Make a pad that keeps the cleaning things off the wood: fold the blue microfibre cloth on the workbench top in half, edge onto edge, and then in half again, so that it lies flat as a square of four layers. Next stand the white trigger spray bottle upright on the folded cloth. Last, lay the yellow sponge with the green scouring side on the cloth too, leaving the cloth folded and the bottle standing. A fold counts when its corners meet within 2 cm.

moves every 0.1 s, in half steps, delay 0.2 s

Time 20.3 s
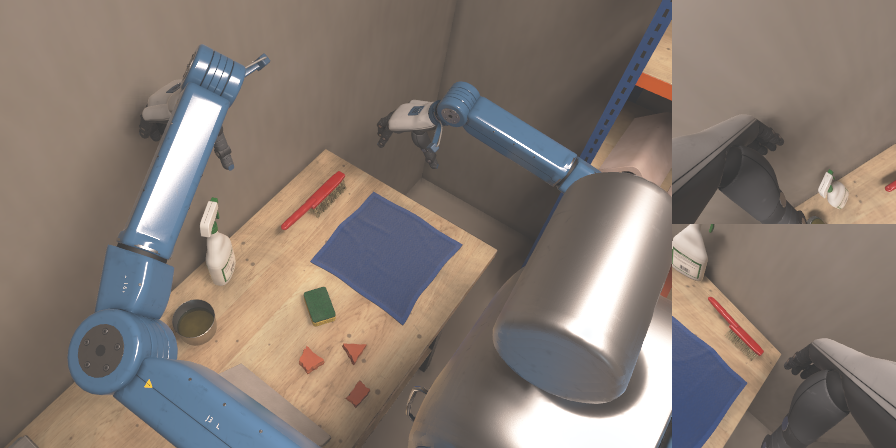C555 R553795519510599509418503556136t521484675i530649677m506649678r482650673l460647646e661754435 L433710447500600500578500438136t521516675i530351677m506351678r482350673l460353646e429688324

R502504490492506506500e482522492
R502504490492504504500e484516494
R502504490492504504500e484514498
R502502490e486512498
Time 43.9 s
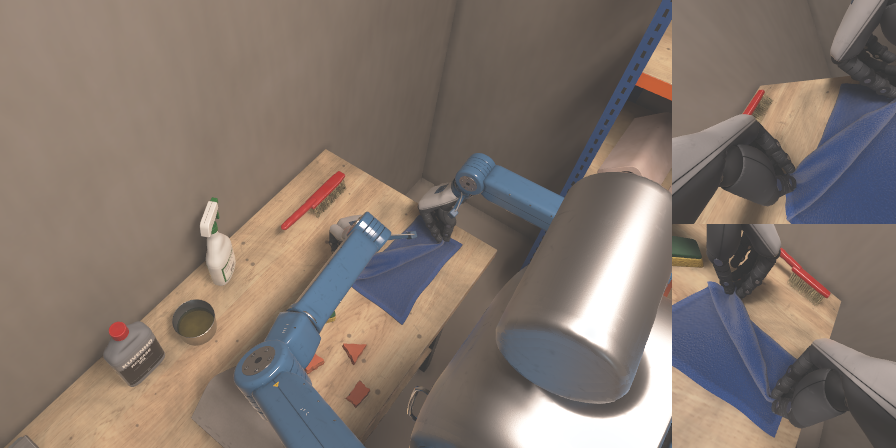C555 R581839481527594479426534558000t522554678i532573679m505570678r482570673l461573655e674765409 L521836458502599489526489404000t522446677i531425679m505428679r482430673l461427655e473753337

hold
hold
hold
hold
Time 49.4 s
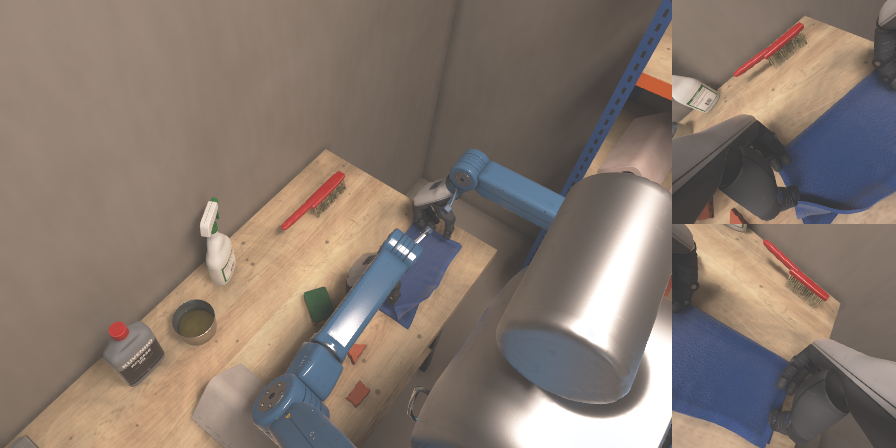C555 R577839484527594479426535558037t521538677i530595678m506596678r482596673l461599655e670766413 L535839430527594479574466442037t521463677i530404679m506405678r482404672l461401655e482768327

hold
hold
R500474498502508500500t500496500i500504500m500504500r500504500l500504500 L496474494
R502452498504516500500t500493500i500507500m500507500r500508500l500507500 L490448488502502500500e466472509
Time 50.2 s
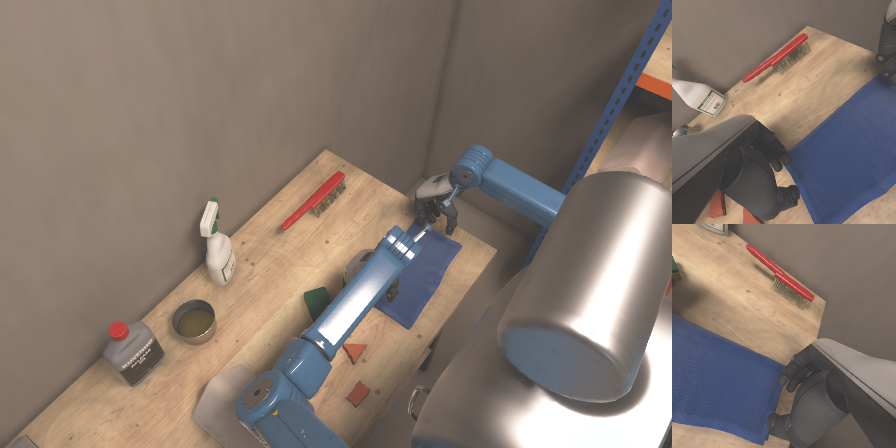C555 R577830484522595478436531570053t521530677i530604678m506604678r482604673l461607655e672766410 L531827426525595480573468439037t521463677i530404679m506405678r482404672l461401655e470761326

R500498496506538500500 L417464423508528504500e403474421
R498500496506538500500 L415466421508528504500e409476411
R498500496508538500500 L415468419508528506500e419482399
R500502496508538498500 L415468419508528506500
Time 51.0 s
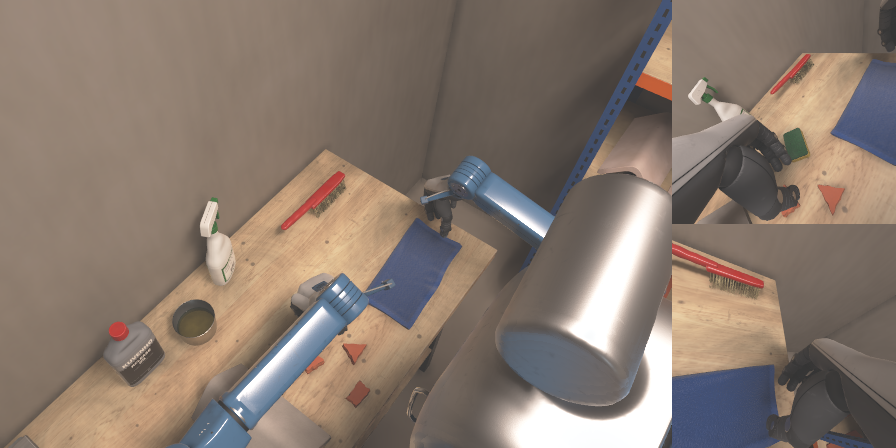C555 R576829483507598480485521597054t521529677i530604678m506605678r482605673l461608655e663779396 L495812394509599489544486411037t521463677i530404679m506405678r482404672l461401655e435750286

R498502496508536498500 L415468419510528506500e446436373
R498502494506536498500 L415470419508528504500e456432369
R498502494506538500500 L417470421508526504500e466430369
R498502494508538500500 L421470427510524504500e476428378
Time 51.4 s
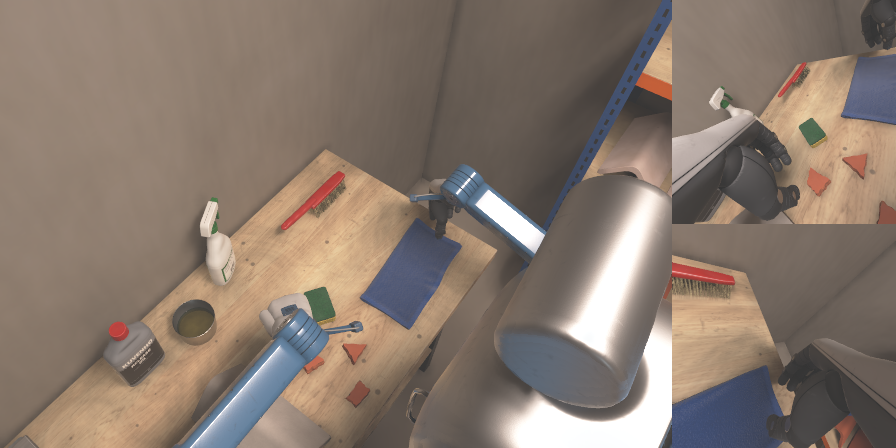C555 R575829483502599483511516598054t521529677i530604678m506605678r482605673l461608655e656784390 L478806378503600495525494403037t521463677i530404679m506405678r482404672l461401655e424738260

R500502494508538498500 L437476439508520504500
R498500496508538498500 L455482455506516502500
R498502496508538500500 L476490476
R498504496506534500500
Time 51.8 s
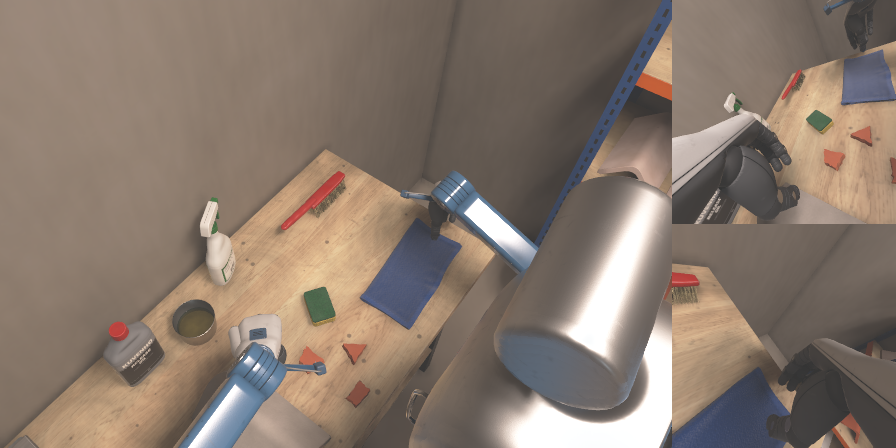C555 R575829483498599488535512593054t521529677i530604678m506605678r482605673l461608655e647790385 L467802368500600500513500401037t521463677i530404679m506405678r482404672l461401655e421726238

R498502496504528500500
R498502498504520498500
R500502496502510498500
hold
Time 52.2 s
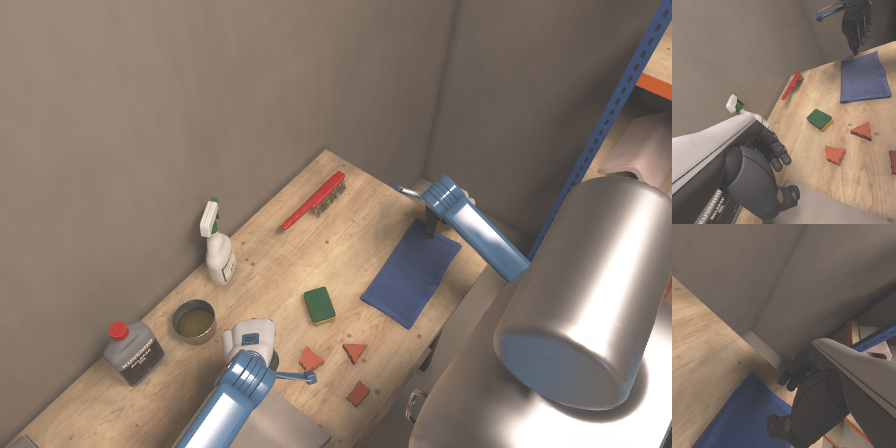C555 R574831483495600493554508584054t521529677i530604678m506605678r482605673l461608655e639793381 L465802367500600500512500401037t521463677i530404679m506405678r482404672l461401655e421725237

hold
hold
hold
hold
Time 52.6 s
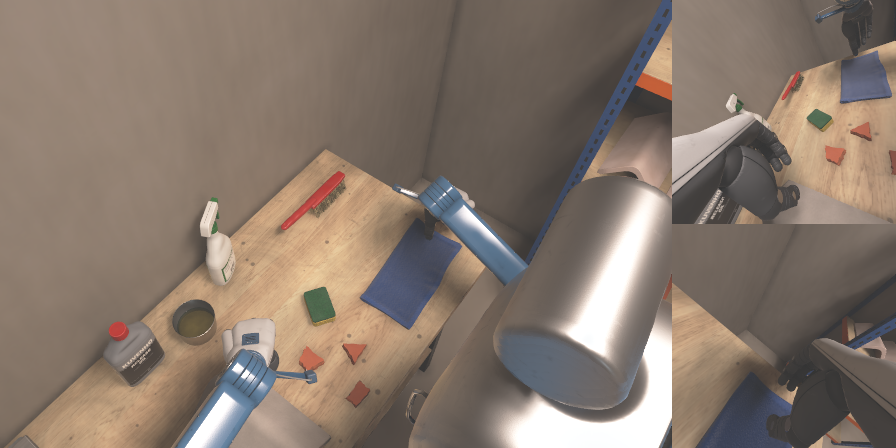C555 R574831483496600493554508584054t521529677i530604678m506605678r482605673l461608655e639793381 L465802367500600500512500401037t521463677i530404679m506405678r482404672l461401655e421725237

R500498500
R502498500 L502500500
R502498500
hold
hold
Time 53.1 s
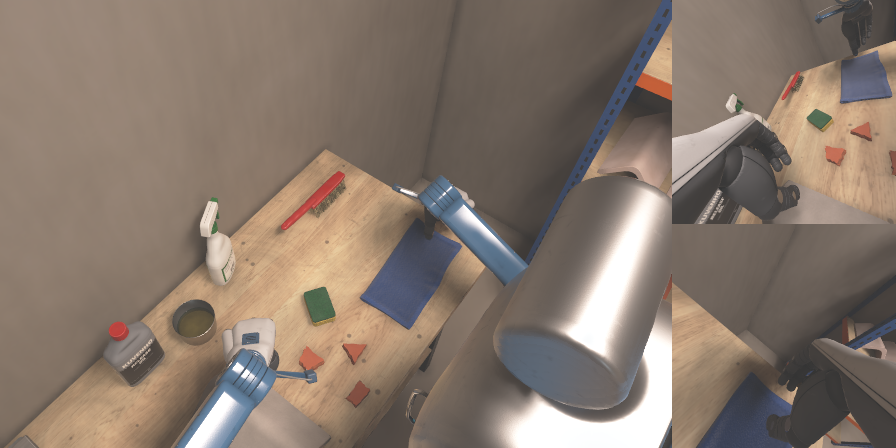C555 R575831483496600493554508584054t521529677i530604678m506605678r482605673l461608655e639793381 L465802367500600500512500401037t521463677i530404679m506405678r482404672l461401655e421725237

R504522502e502498504
R506544506e502500500
R508558508e500502496
R506554508e496502494
R504546502e496502494
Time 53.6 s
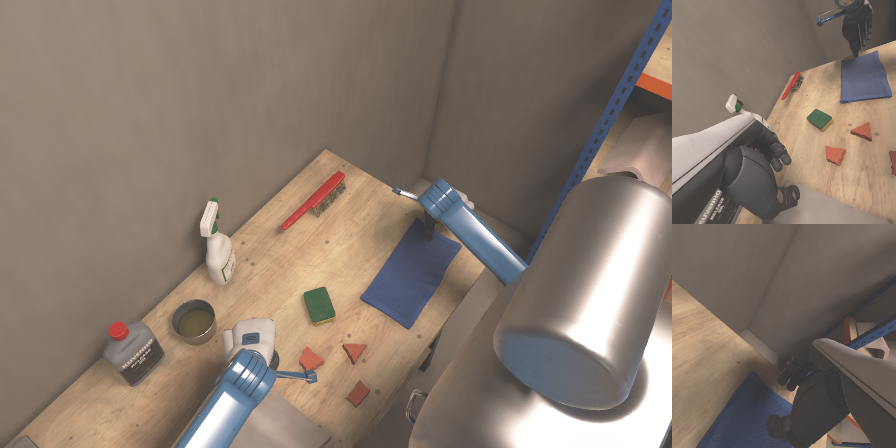C555 R575837484496600493554508584054t521529677i530604678m506605678r482605673l461608655e639793381 L466802367500600500512500401037t521463677i530404679m506405678r482404672l461401655e421725237

R502534498e496502494
R500518498
hold
hold
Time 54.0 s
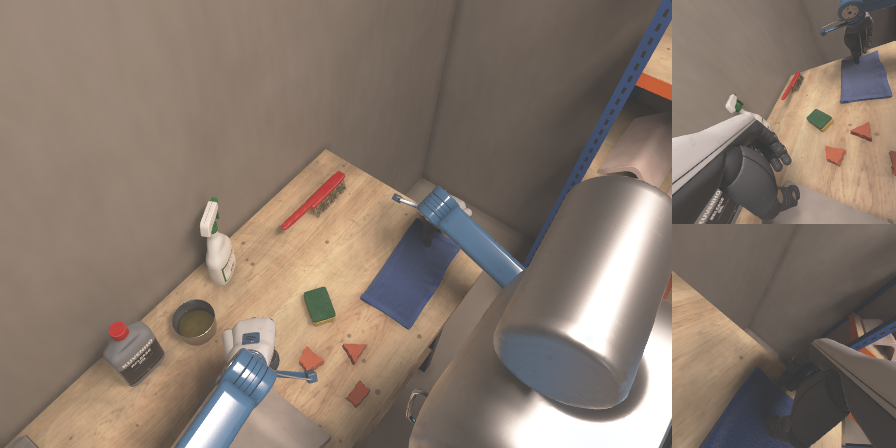C555 R576844485496600494554507584054t521528677i530602677m506604677r482605673l461608655e639793380 L466802367500600500512500401037t521463677i530404679m506405678r482404672l461401655e421725237

R500514496i500503501
R500512494t501503500i500502501m500499501r500498500l500497500
R498510492t501506500i500498501m500496501r500495500l500494500
R498508490494500502500r500495500l500494500
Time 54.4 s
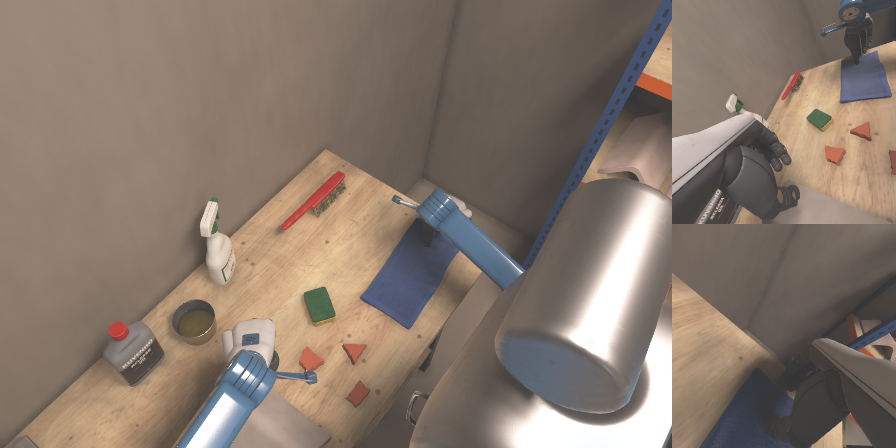C555 R576844485496600495554506584054t521528677i529602677m506604677r482605673l461608655e639793380 L465802367500600500512500401037t521463677i530404679m506405678r482404672l461401655e421725237

R496508490t500505500i501496500m500495500r500495500l500494500
R496508488494500504500t500504500m500494500r500495500l500495500
R496508488t500504500i500494500m500494500r500495500l501495500
R496508488492498504500t500504500m500495500r500495500l501495500
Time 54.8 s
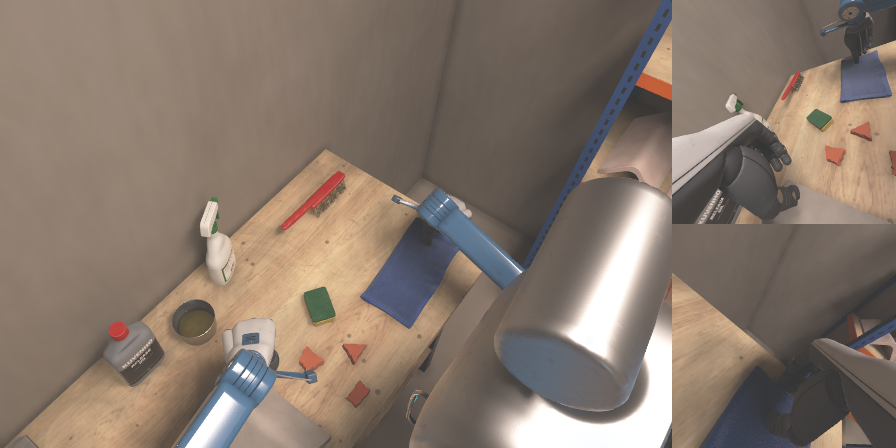C555 R575844485496600494554507584044t521535677i530602678m506598678r483597673l460599655e639794379 L465802367500600500512500401037t521463677i530404679m506405678r482404672l461401655e421725237

R496508488t500504500i500495500m500494500r500495500l500495500
R496510486492500502500t500505500i500494500m500494500r500495500l500496500
R496510486492500502500t500505500i500494500m500494500r500495500l500496500
R494510486492500504500t500505500i500494500m500494500r500495500l500496500
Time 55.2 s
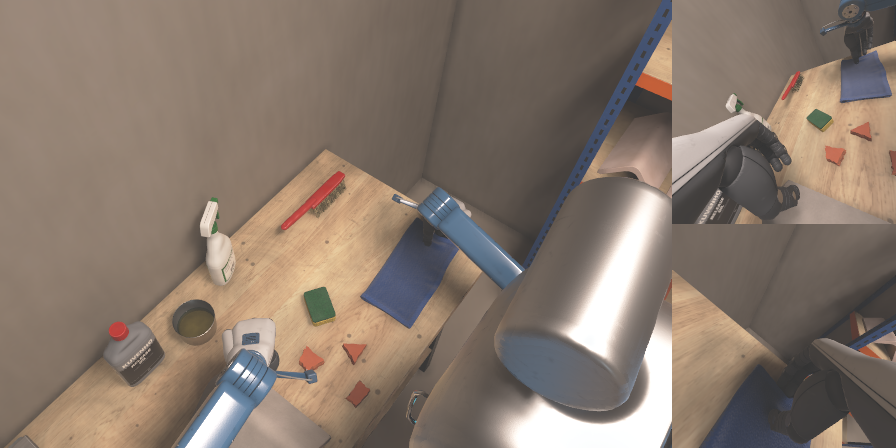C555 R575844484494600493554509584034t521539677i530600678m506590678r483591673l461593655e639794379 L465802367500600500512500401037t521463677i530404679m506405678r482404672l461401655e421725237

R496510486492500504500t500505500i500493500m500494500r500495500l500496500
R496510486490500504500t500505500i500493500m500494500r500495500l500496500
R496510488490498504500t500505500i500493500m500494500r500495500l500496500
R496510488490498504500t500505499i500493499m500493499r500495500l500496500
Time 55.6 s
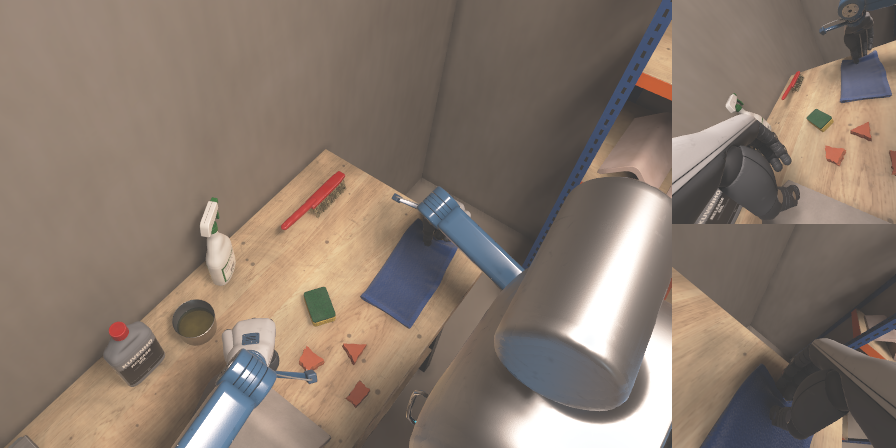C555 R574844482492599490554513583022t521545677i530593679m506583679r483584673l461587655e638794379 L465802367500600500512500401037t521463677i530404679m506405678r482404672l461401655e421725237

R496510488488500506500t500506499i500493499m500493499r500495500l500496500
R496510490488500506500t500505500i500495500m500494499r500495500l500496500
R496508490i500497500m500494499r500495500l500496500
R496506488t500506500i500497501m500494500r500495500l500496500
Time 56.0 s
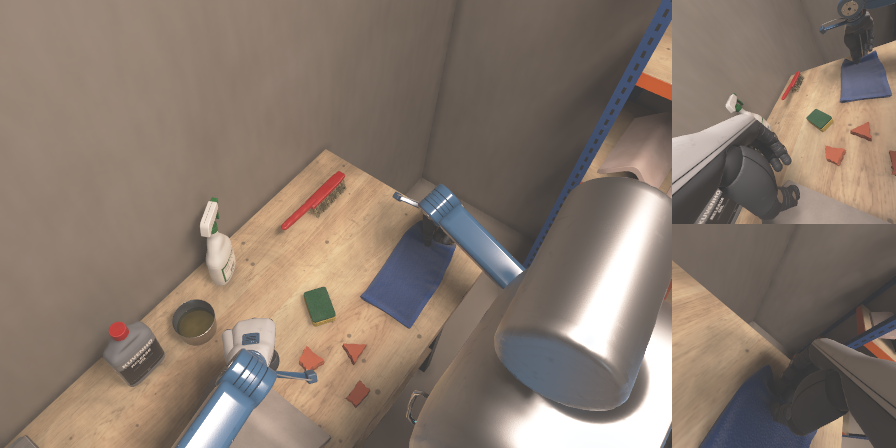C555 R573844481489598485553519582010t521549677i530584677m506577679r483577673l461582655e637794379 L465802367500600500512500401037t521463677i530404679m506405678r482404672l461401655e421725237

Rt500503499i500496500m500493499r500495500l500496500
Ri500496500m500498499r500496500l500496500
Ri500494500l501495500
hold
